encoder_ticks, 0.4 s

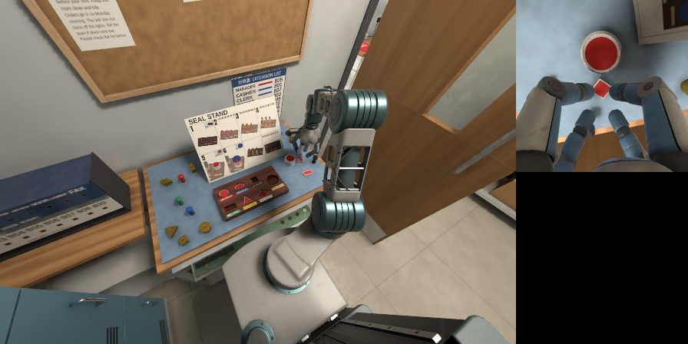R joints 76 -49 24 100 0 56 34, 454 -338 73, 0 0 -100, 50 -87 -1, 34, tips 0 -26 157, 26 0 157, 0 26 158, -26 0 158. Torso joints 529. Base. Head -26 52. Camera 7 130 694, 55 -27 -79, -44 -90 0
2912,1488,2321,3187,2046,2687,2429,34,0,-26,157,26,0,157,0,26,158,-26,0,158,529,0,0,2048,1752,2642

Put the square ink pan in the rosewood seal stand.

2913,1485,2366,3219,2047,2605,2430,34,0,-26,157,26,0,158,0,27,158,-27,0,158,529,0,0,2048,1753,2642
